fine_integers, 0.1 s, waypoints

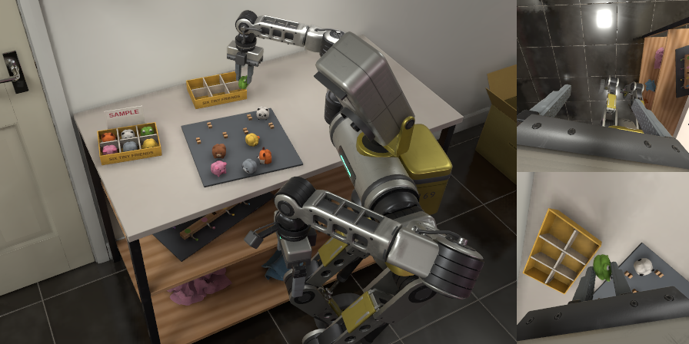R 233 -663 906, 5 0 -100, -83 56 -4, 29. L 317 250 1066, 0 0 -100, 0 -100 0, 110. Base. Camera 542 935 2028, -16 -70 -69, -98 21 1
23292,-66300,90643,-14590,27341,-374,2884,31655,25013,106615,-31416,5,-6,11000,0,0,0

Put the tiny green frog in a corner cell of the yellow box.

24193,-70041,90549,-10438,28912,-655,2813,31657,25028,106612,-31414,0,1,11000,-1,0,3
